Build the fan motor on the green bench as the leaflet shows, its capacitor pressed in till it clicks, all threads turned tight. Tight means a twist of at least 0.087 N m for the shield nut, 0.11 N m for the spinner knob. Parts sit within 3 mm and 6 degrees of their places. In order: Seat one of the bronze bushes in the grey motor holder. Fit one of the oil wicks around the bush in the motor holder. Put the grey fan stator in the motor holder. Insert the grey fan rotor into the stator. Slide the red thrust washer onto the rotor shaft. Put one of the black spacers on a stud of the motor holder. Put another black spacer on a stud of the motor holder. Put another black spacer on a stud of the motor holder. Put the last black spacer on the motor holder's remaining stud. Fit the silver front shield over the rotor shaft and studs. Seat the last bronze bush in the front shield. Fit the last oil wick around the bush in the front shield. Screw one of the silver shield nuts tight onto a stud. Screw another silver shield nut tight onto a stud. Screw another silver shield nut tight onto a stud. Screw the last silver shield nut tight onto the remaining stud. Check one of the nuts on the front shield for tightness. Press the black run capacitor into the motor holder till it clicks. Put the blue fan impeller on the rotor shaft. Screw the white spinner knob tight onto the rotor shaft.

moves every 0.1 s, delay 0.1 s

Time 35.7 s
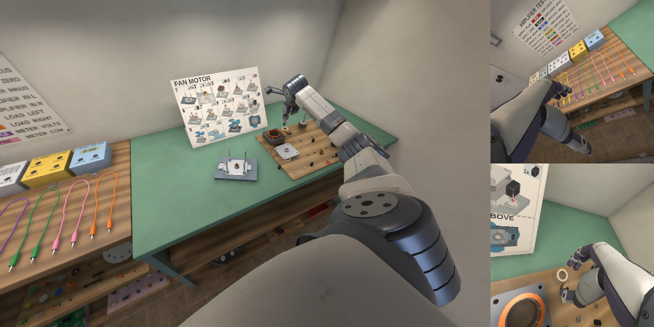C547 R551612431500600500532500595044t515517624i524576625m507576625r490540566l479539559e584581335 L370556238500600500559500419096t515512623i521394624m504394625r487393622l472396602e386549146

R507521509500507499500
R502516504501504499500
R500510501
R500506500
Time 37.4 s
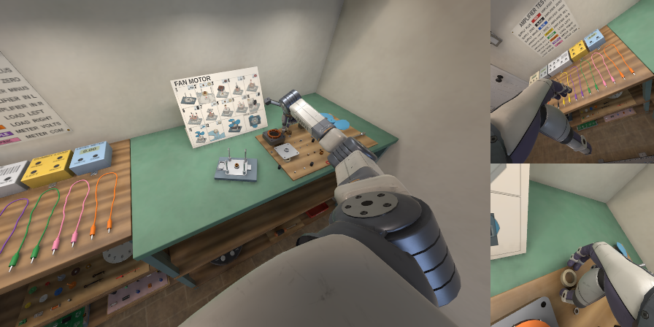C547 R553626435500600500541500591044t515517624i524576625m507576625r490540566l479539559e578585336 L370556238500600500559500419096t515512623i521394624m504394625r487393622l472396602e386549146

hold
Rt500505500i500496500m500495500
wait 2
Rt500505500i500496500m500495500
R501503501500501500500t500505500m500496500
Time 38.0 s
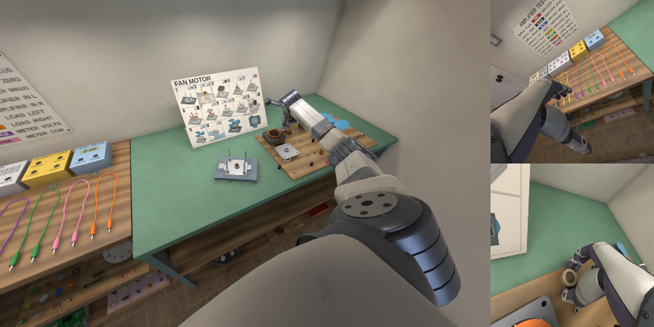C547 R553626435500600500541500591039t515518624i524572625m507572625r490540566l479539559e578585337 L370556238500600500559500419096t515512623i521394624m504394625r487393622l472396602e386549147

Rt500505500i500496500m500495500
Rt500501499i500496500m500495500
Rt500501499m500495500
Ri500496500m500495500
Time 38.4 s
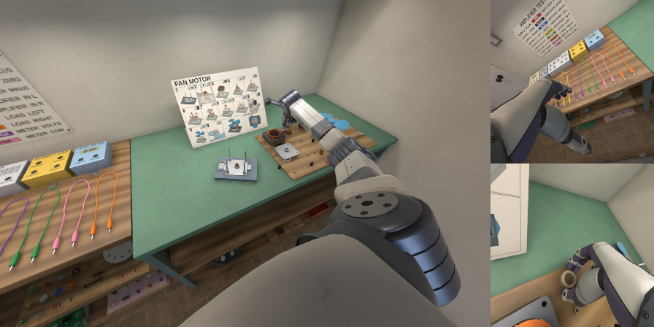C547 R553626435500600500542500591034t515518625i524568625m507566625r490540566l479539559e578586337 L370556238500600500559500419096t515512623i521394624m504394625r487393622l472396602e386549147

Ri500497500m500495500
Rt500501500i500497500
Ri500496500m499500500
hold
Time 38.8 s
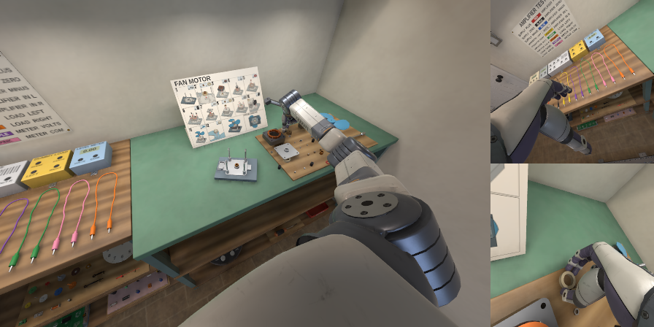C547 R553626435500600501542499591030t515518624i524564625m507563625r490540566l479539559e578585336 L370556238500600500559500419096t515512623i521394624m504394625r487393622l472396602e386549146

Ri499501500m500499500
Rt501506500i499499500m500497500r500500499
Rt501511499i499497499m500495499r500500497l501500497
Rt501510499
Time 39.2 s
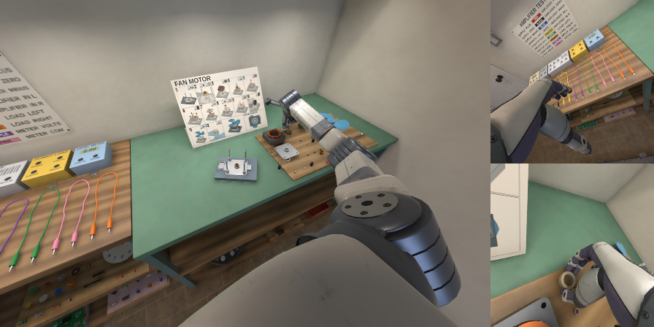C547 R553626435500600501542499591030t515518624i524563625m506563625r490540566l479539559e578586336 L370556238500600500559500419096t515512623i521394624m504394625r487393622l472396602e386549146

Rt501510499i499495499m500494498r500500497
Ri499494499m500493498r500500497l501500497
hold
Rr500500497
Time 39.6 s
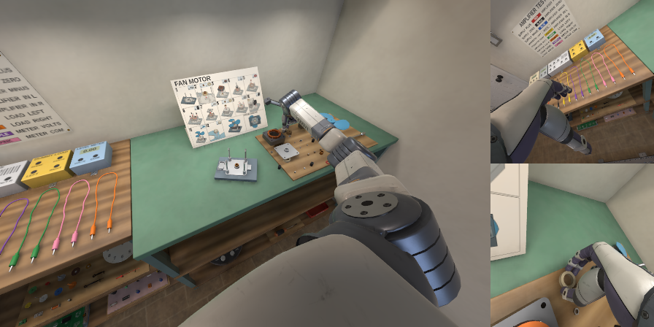C547 R553626435500600501542499591028t515520624i524563626m507563625r490540562l479539556e578586337 L370556238500600500559500419096t515512623i521394624m504394625r487393622l472396602e386549146

Rr500501497l500500498
hold
R500501499
R500499499t500510498m499495498r500501498l500501498
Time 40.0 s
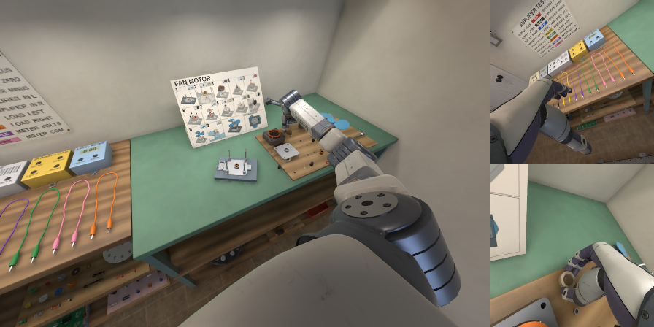C547 R553626435500600501542499591027t515520625i524563626m507562626r490541558l479539553e578585336 L370556238500600500559500419096t515512623i521394624m504394625r487393622l472396602e386549146

R500494499499499500500
R499488499
R497479498500496500500m500495498r499501499l500501499
R493473493500493500500
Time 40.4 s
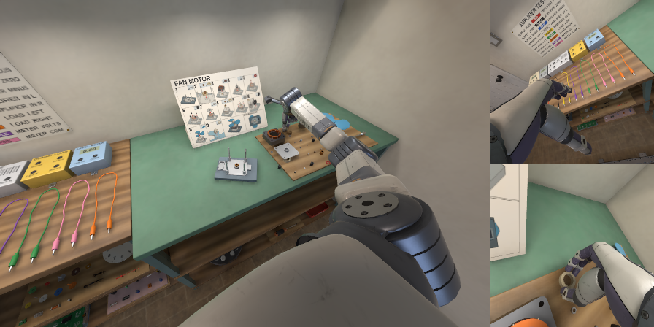C547 R553623434500600500541500591027t515520624i524563626m506562626r490541557l479540552e578585336 L370556238500600500559500419096t515512623i521394624m504394625r487393622l472396602e386549146

R485467483500486500500
R475465471500480500500
R466469462500474501500
R462475457500472501500e527486488
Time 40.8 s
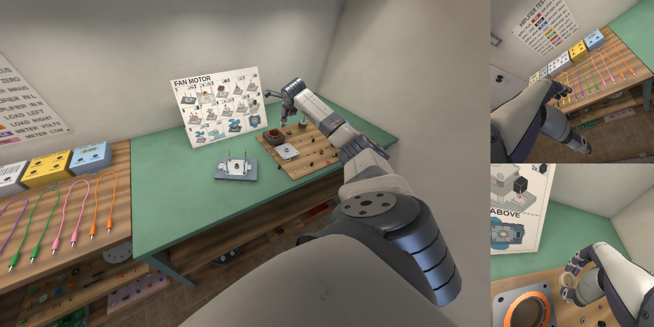C547 R546611427500600501522499597027t515520624i524563626m506562626r490542556l478541551e584582335 L370556238500600500559500419096t515512623i521394624m504394625r487393622l472396602e386549146

R460482455499470501500
R460486454499470500500
R460488455499469500500
R459490455499469501500
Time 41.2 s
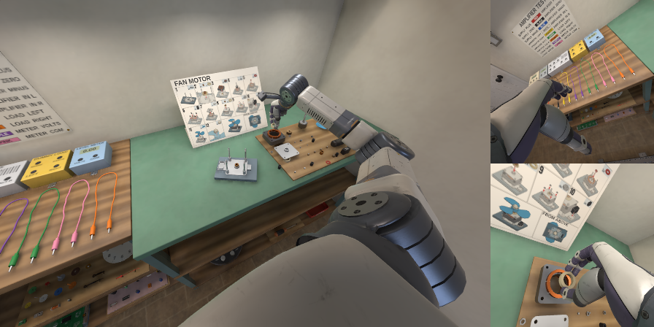C547 R532604410501600501484499599027t515520624i524563626m506562626r490542556l478541551e593577330 L370556238500600500559500419096t515512623i521394624m504394625r487393622l472396602e385549146

R460491455499470501500
R459492454499470501500
R460493455499470500500
R459494455499469501500
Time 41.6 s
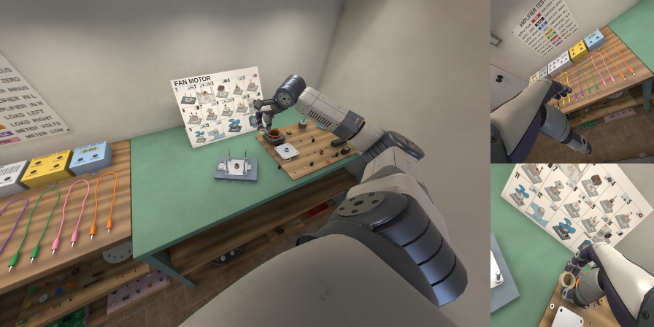C547 R517601394501600500448500585027t515520624i524563626m506562626r490542556l478541551e596575329 L370556238500600500559500419096t515512623i521394624m504394625r487393622l472396602e385549146

R459496455499469501500
R459497455500470501500
R460500455500470501500
R461504456499471501500
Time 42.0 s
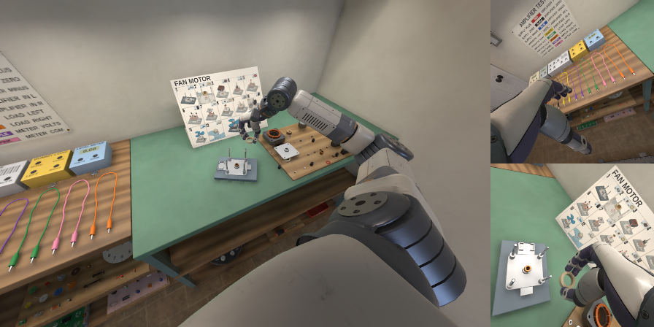C547 R501599377500600501419500559027t515520624i524563626m506562626r490542556l478541551e593578330 L370556238500600500559500419096t515512623i521394624m504394625r487393622l472396602e385549146

R470520466499477500500
R480534478499484500500
R491541490
R497536496
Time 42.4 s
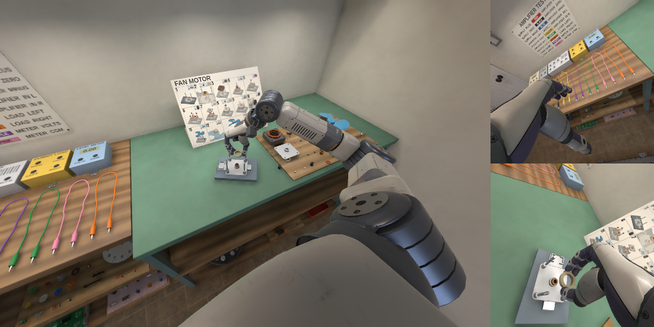C547 R491607365500600500406500534027t515520624i524563626m506562626r490542556l478541551e587584332 L370556238500600500559500419096t515512623i521394624m504394625r487393622l472396602e386549146

R500528499
R500522500 L500500500
R500514501
R500508501t499510498i500496498r500501499l500501500
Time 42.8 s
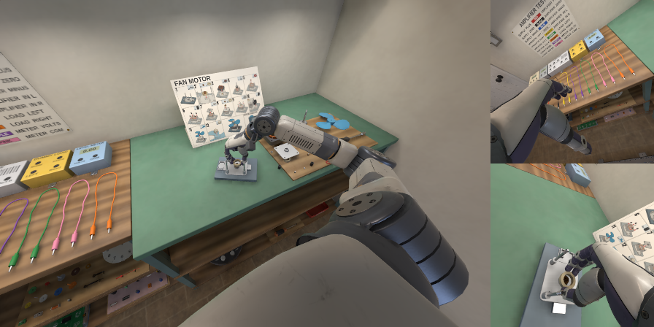C547 R491618365500600500406500534027t515520624i524563626m506562626r490542556l478541551e588587329 L370556238500600500559500419096t515512623i521394624m504394625r487393622l472396602e385549146

hold
hold
R500501500
hold
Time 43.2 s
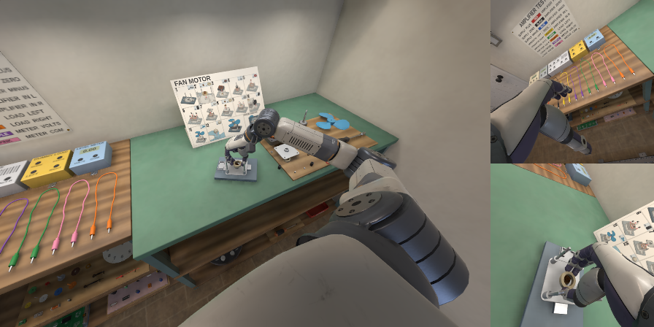C547 R491619365500600500406500534027t514520624i524562625m506562625r490543556l478542551e588588329 L370556238500600500559500419096t515512623i521394624m504394625r487393622l472396602e385549146

hold
hold
R499501500
R497502501
R497503502497500498500
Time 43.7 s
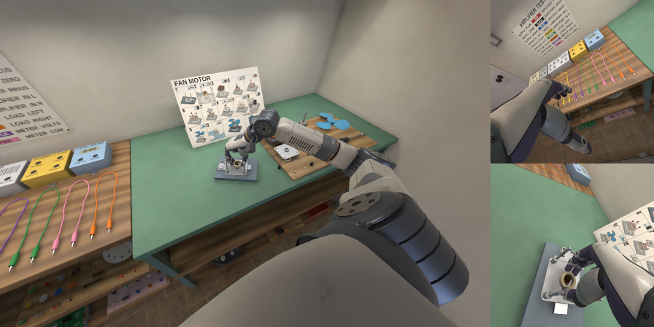C547 R491619365500600500406500534027t514520624i524562625m506562625r490543556l478542551e588588329 L370556238500600500559500419096t515512623i521394624m504394625r487393622l472396602e385549147

R497503503493499497500
R498502504491499496500t501509499i499497500m500496499
R498501504491500496500r500500501
R499502502494500497500t502509499
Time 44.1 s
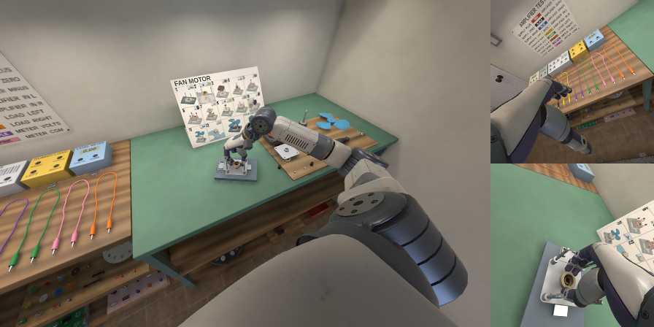C547 R490620365503600493406505533027t514520624i524562625m506562626r490543556l478542551e585589330 L370556238500600500559500419096t515512623i521394624m504394625r487393622l472396602e385549146

R499503500l501499501
R500503500
R500502499
R501501499501500500500
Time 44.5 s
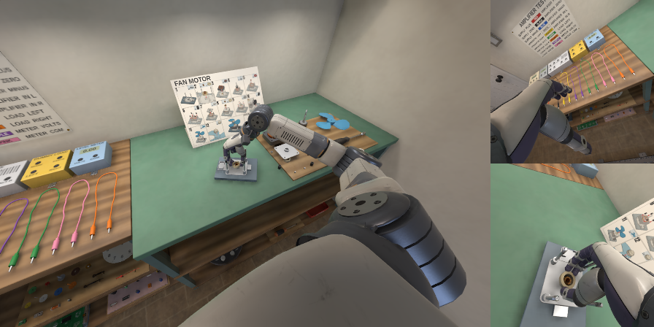C547 R489621366506599488406510533028t515520624i524563626m506562626r490543557l478541552e582590332 L370556238500600500559500419096t515512623i521394624m504394625r487393622l472396602e385549146

R501501498502500501500
R502501497505500502500
R502501497507500504500
R502501497508500504500t500509499i499495499m500495498
